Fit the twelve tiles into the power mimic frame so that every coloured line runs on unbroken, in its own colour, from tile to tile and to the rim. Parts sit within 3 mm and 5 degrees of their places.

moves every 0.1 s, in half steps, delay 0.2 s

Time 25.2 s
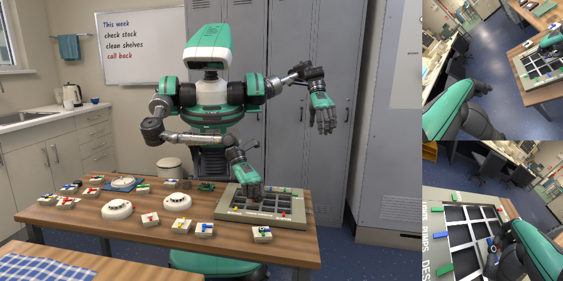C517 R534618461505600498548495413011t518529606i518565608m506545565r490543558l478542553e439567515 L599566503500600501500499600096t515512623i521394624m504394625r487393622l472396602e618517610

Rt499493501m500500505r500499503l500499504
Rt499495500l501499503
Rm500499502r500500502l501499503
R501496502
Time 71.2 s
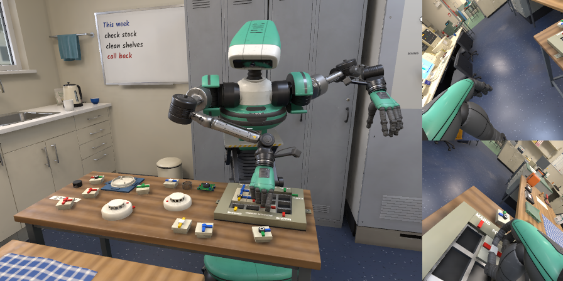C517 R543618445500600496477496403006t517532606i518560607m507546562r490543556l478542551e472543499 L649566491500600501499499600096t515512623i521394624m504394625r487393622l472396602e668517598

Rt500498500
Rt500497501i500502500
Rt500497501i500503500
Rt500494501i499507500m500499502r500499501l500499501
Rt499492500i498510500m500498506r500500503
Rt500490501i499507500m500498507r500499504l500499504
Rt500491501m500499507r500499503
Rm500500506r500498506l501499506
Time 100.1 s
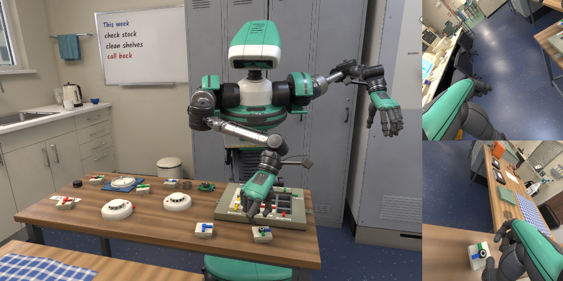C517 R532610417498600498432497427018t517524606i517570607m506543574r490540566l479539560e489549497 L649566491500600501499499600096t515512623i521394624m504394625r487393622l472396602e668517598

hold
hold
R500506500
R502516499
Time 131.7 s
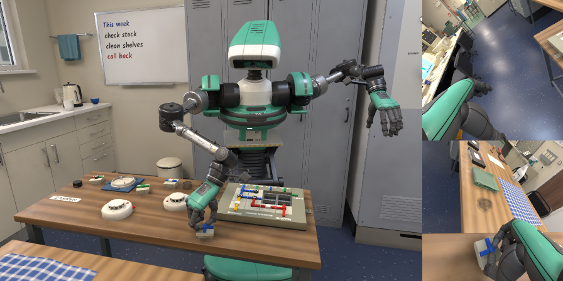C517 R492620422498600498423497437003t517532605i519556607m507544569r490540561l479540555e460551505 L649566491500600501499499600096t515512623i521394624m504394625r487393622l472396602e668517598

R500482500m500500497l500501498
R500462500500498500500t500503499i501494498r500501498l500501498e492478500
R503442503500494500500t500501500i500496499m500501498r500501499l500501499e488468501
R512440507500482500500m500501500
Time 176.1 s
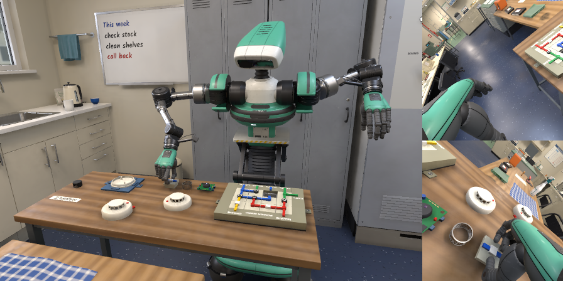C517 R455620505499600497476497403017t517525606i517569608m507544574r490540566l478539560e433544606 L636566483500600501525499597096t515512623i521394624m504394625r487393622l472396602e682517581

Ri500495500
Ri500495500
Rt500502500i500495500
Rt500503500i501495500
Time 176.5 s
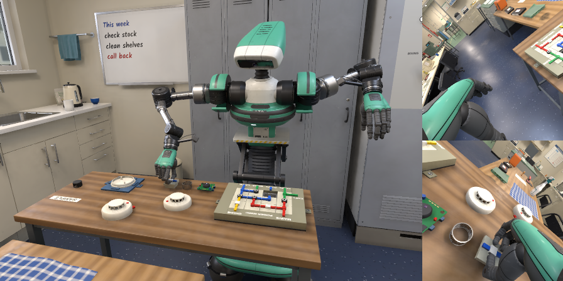C517 R455620504499600497476497403009t518529606i518563608m507544574r490540566l478539560e433544606 L636566483500600501525499597096t515512623i521394624m504394625r487393622l472396602e682517581

Rt500498500i501495500
Rt500499500i500500501
Rt500502499i500499499m500500499r500500499
Rt500506498i500498498m500500497r500500497l501500497
Rt501507498i501496497
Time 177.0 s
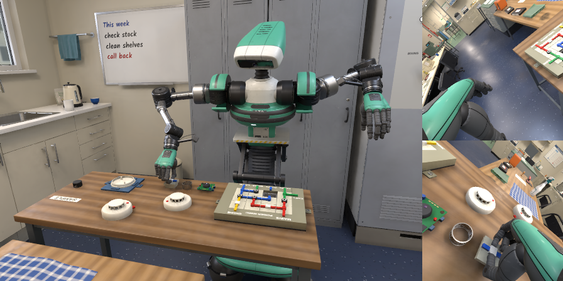C517 R455620504499600497476497403007t518529606i519558608m507544574r490540566l478539560e433544606 L636566483500600501525499597096t515512623i521394624m504394625r487393622l472396602e682517581

Ri501495498m500500497r500500497
Ri501493497m500500497r500500497l501501497
Rm500500497
Ri501493497m500500497r500500497
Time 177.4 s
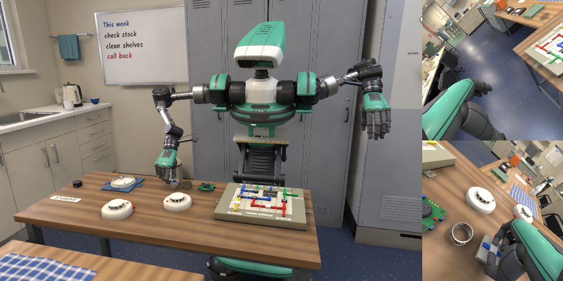C517 R455620505499600497476497403004t518532606i519560607m507544571r490540563l479539557e433544607 L636566483500600501525499597096t515512623i521394624m504394625r487393622l472396602e682517581

R500500500t500504498m500500497r500501497l500500498
R500488500
R500474500m500500497r500501497l500500498
R505452497500498500500
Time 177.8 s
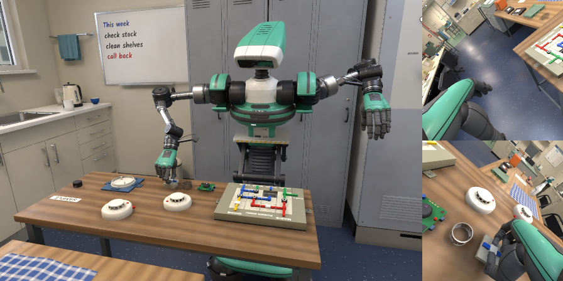C517 R455620505499600497476497403004t518533606i518560608m507544568r490540560l479540554e433544607 L636566483500600501525499597096t515512623i521394624m504394625r487393622l472396602e682517581

R514440496500494500500
R534446487500484500500m500501498r500501499l500501499
R559464477500472500500
R581482469500462500500
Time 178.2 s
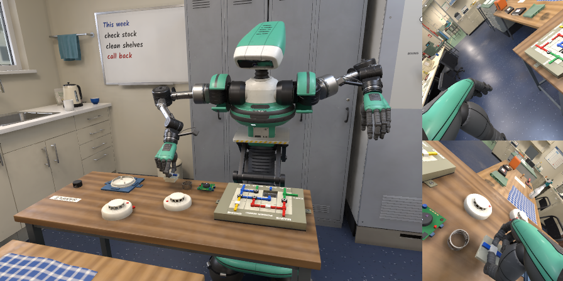C517 R456611504499600497478497403004t518533606i518560608m507544564r490541557l479540552e433543608 L636566483500600501525499597096t515512623i521394624m504394625r487393622l472396602e682517581

R596494462499456498500r499501499l500501499e499504438
R601500462499452498500e501498430
R601498462500452500500e506502423
R601500462500452500500e511508420
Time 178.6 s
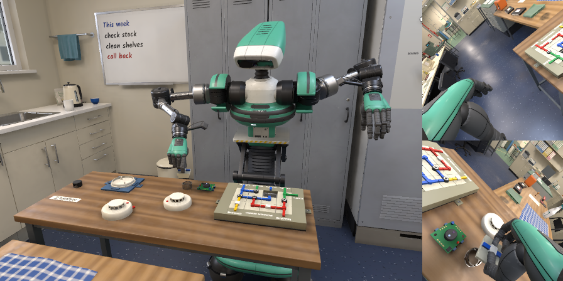C517 R472606498500600497504497400005t518533606i518560608m507545563r490542556l478541551e433544599 L636566483500600501525499597096t515512623i521394624m504394625r487393622l472396602e682517581

R602498461499452498500e516508416
R601498462499454498500e522506415
R601500462500454500500e528506414
R600496460499452498500e536504414
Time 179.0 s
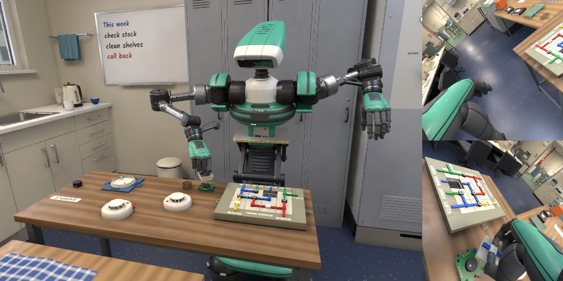C517 R494606490501600497539497408005t518533606i518560608m507545563r490542556l478542551e435544582 L636566483500600501525499597096t515512623i521394624m504394625r487393622l472396602e682517581

R601498462499452498500
R601498462497452499500
R601500462497452499500
R601500462499452498500
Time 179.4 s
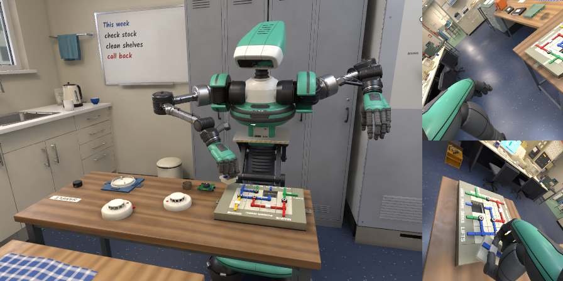C517 R516606481502600498569497427005t518533606i518560608m507545563r490542556l478542551e443546563 L636566483500600501525499597096t515512623i521394624m504394625r487393622l472396602e682517581

R599500463500454500500e579516421
R589504466500458500500e581514432
R575508470497464499500e575518447
R549512481497476499500
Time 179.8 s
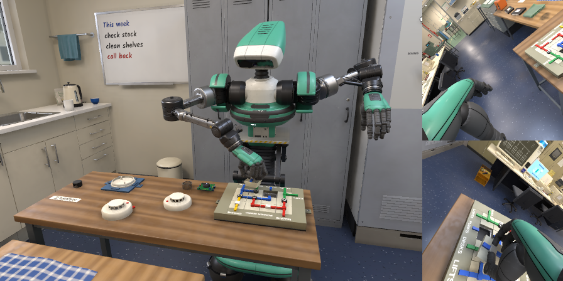C517 R538606473503600499590497456005t518533606i518560608m507545563r490542556l478542551e458550545 L636566483500600501525499597096t515512623i521394624m504394625r487393622l472396602e682517581

R525512492497488499500
R508506498
hold
hold
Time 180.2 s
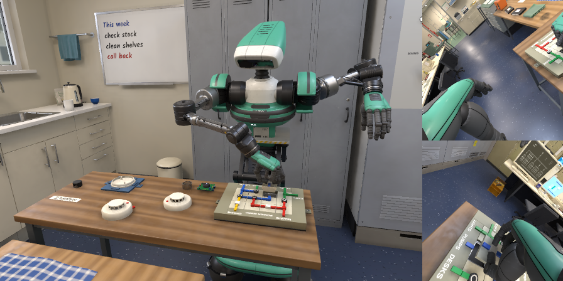C517 R549608469503600500596497473005t518533606i518560608m507545563r490542556l478542551e470553537 L636566483500600501525499597096t515512623i521394624m504394625r487393622l472396602e682517581

R500500500
hold
hold
R498500501
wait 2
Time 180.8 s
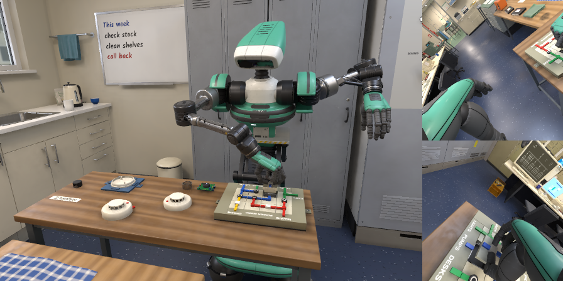C517 R550609469504600499596496474005t518533606i518560608m507545563r490542556l478542551e470553537 L636566483500600501525499597096t515512623i521394624m504394625r487393622l472396602e682517581

hold
R499506503503498501500
R499512503504496500500
R502518503
R502520503502496499500
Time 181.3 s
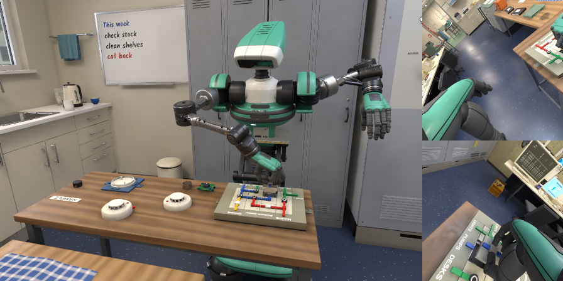C517 R550609469503600500597497474005t518533606i518560608m507545563r490542556l478542551e471554537 L636566483500600501525499597096t515512623i521394624m504394625r487393622l472396602e682517581

R501518502
R500514500
R500510500
R500508500
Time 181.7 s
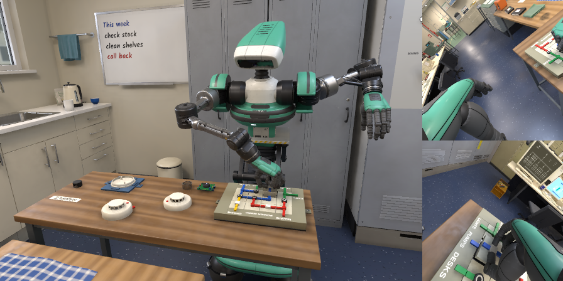C517 R550614470504600502597497477005t518533606i518560608m507545563r490542556l478542551e472556537 L636566483500600501525499597096t515512623i521394624m504394625r487393622l472396602e682517581

R498504501
R498502504
R501500502
R504500500
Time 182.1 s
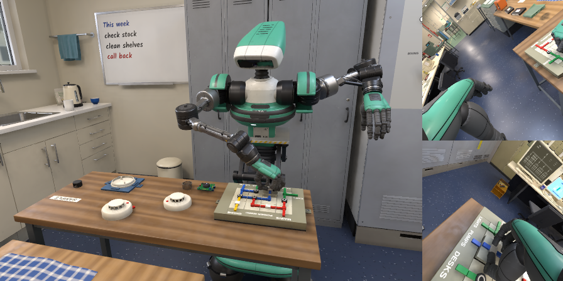C517 R550615470504600502597497477005t518533606i518560608m507545563r490542556l478542551e472557537 L636566483500600501525499597096t515512623i521394624m504394625r487393622l472396602e682517581

R502500499
R495500499
R497500499
R503500498
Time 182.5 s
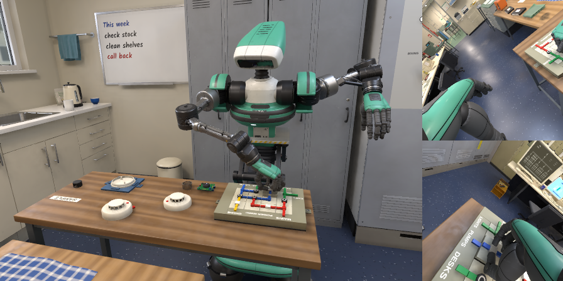C517 R550616470504600502597497477005t518533606i518560608m507545563r490542556l478542551e472557537 L636566483500600501525499597096t515512623i521394624m504394625r487393622l472396602e682517581

R501502502
R498502504
R499502503
R505500501
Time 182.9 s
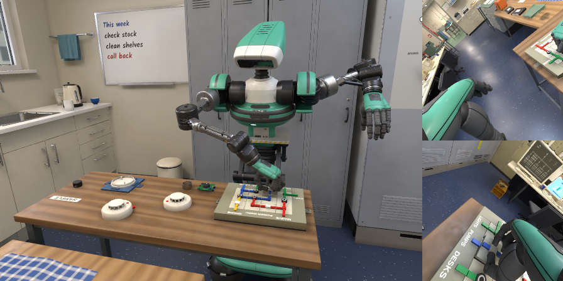C517 R550616470504600502597497477005t518533606i518560608m507545563r490542556l478542551e472558537 L636566483500600501525499597096t515512623i521394624m504394625r487393622l472396602e682517581

R503504501501500502500
R500508500501500506500
R500512500502500508500
R500510500502500508500
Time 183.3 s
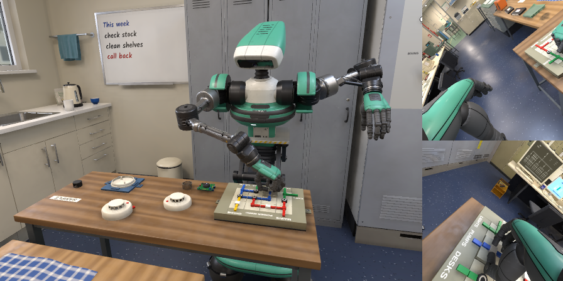C517 R550616470504600502597497477005t518533606i518560608m507545563r490542556l478542551e473558537 L636566483500600501525499597096t515512623i521394624m504394625r487393622l472396602e682517581

R498506501501500506500
hold
hold
Rt499503499i501495498
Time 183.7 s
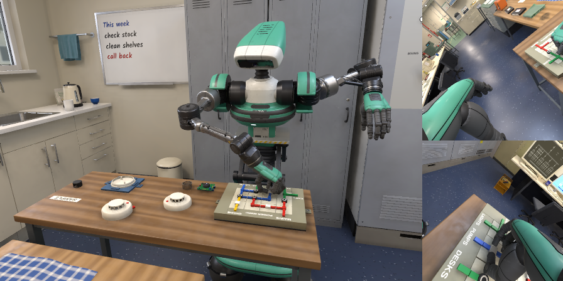C517 R550618470498600503597502477005t518533606i518559608m507545563r490542556l478542551e475557535 L636566483500600501525499597096t515512623i521394624m504394625r487393622l472396602e682517581

Rt500501499i501498499
Rt500499500i500501500
Rt500498500
Rt500497501i499502500
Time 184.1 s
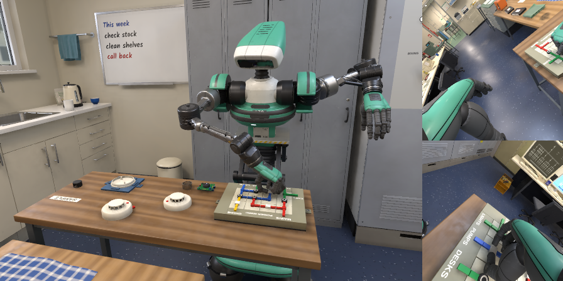C517 R550618470498600503597503477005t518532606i519560608m507545563r490542556l478542551e475557535 L636566483500600501525499597096t515512623i521394624m504394625r487393622l472396602e682517581

Rt500496501i499503500
Rt500493501i499507500m500500502r500499502l500499501
Rt500491500i499509500m500499506r501497503
R496504500t499488500i499506500r500499506l501498505
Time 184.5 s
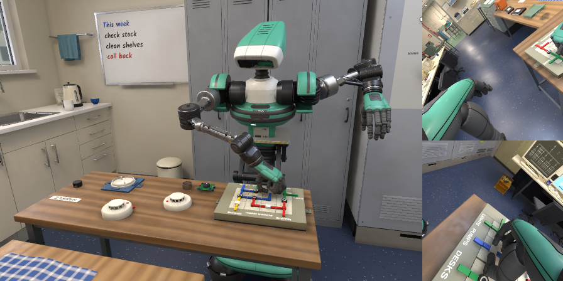C517 R550618470498600503597503477007t517531606i518562607m507545563r490542556l478542551e475557535 L636566483500600501525499597096t515512623i521394624m504394625r487393622l472396602e682517581

Rt499487501i499506501m500500506r500499504l501499503
Rt499487502i499506502m500500506r500500503l501499506
Rt500487502i499507502r500500502
R491508501t501488501i499507502r500500502l500499504
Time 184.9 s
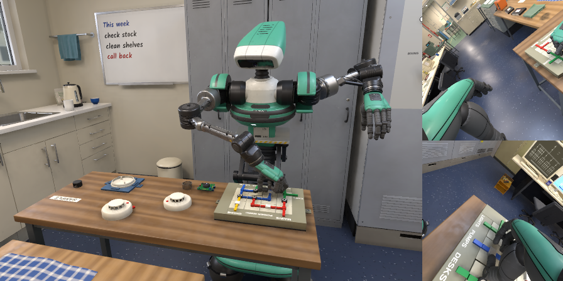C517 R551617470497600503597503477013t516527605i518566606m507544570r490540561l478540555e475556535 L637566484500600501525499597096t515512623i521394624m504394625r487393622l472396602e682517581

R493498500t501495501i499506501r500500502l500500502e494492501
R497480499t501504499r500500502
R496450500500502500500t501505499i499500500r500500502
R488428503499506498500t500506500i501497500r500500502
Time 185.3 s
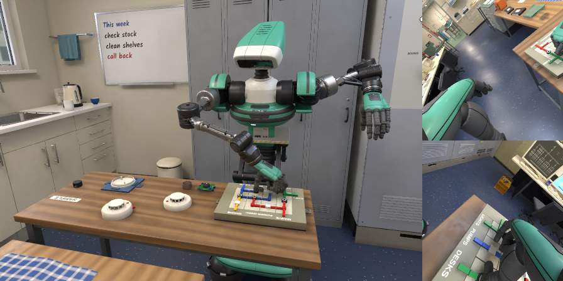C517 R550617470498600503597503477027t517517607i516573608m507544574r490540564l478539559e474556535 L636566483500600501525499597096t515512623i521394624m504394625r487393622l472396602e682517581

R462430506498514497500
R434444511497524495500e431470540
R410456513497534495500i500499500e418470557
R397464514497540495500e417476567
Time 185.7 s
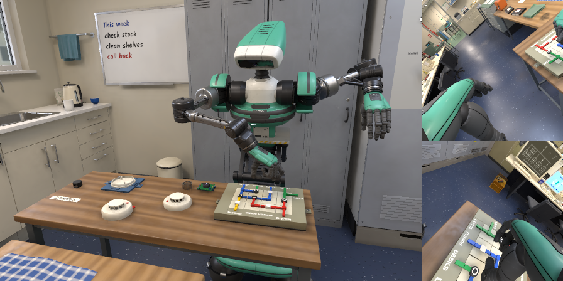C517 R546605470499600502596502472020t517523606i517571608m507544574r490540566l478539559e469550537 L637566483500600501525499597096t515512623i521394624m504394625r487393622l472396602e682517581

R392468517497542495500e422480573
R392468517499542498500e432478574
R393468516500540500500e444478574
R395470515500540500500e454480571
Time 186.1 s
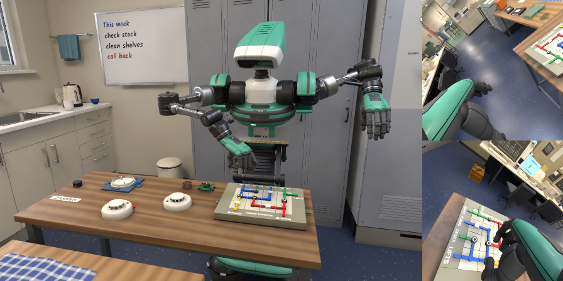C517 R522595473503600498582496443018t517524607i517570608m507544574r490540566l478539559e451545551 L636566483500600501525499597096t515512623i521394624m504394625r487393622l472396602e682517581

R397470514501540502500
R404472514501538502500
R427476510500528500500
R451486508500518500500
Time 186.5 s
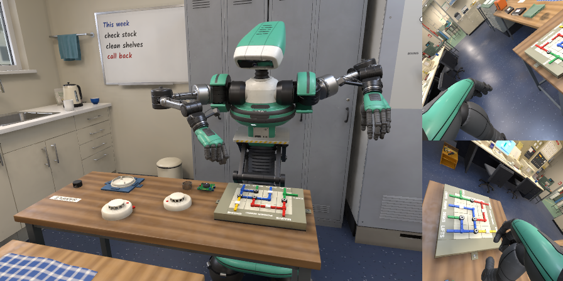C517 R500589476503600497561496421018t517524607i517570608m507544574r490540566l478539559e440540567 L636566483500600501525499597096t515512623i521394624m504394625r487393622l472396602e682517581

R476494502501510502500
hold
hold
hold
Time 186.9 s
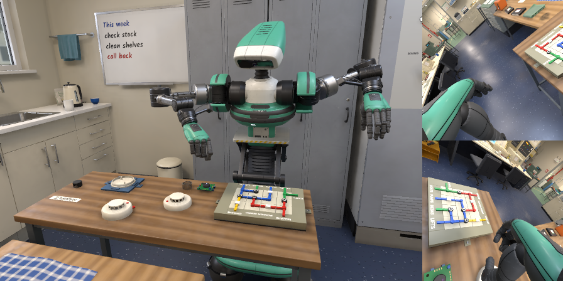C517 R490586478502600497551496414018t517524607i517570608m507544574r490540566l478539559e437539575 L636566483500600501525499597096t515512623i521394624m504394625r487393622l472396602e682517581

hold
hold
hold
hold
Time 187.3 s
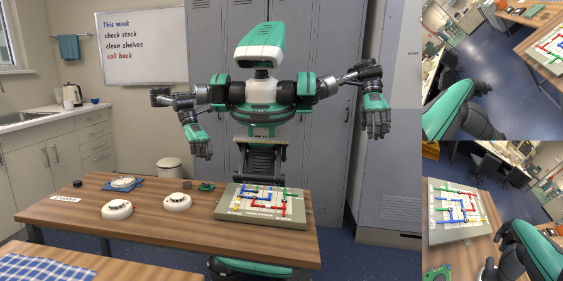C517 R491586478502600497551496414018t517524607i517570608m507544574r490540566l478539559e437539574 L636566483500600501525499597096t515512623i521394624m504394625r487393622l472396602e682517581

hold
hold
hold
hold
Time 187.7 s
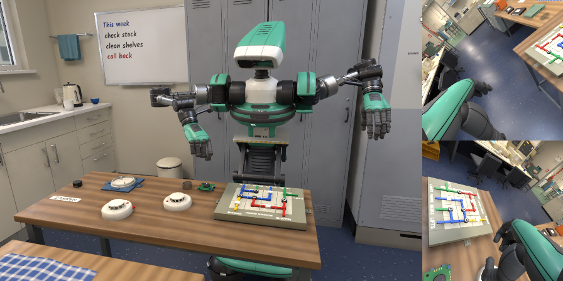C517 R491586478502600497551496414018t517524607i517570608m507544574r490540566l478539559e437539574 L636566483500600501525499597096t515512623i521394624m504394625r487393622l472396602e682517581

done
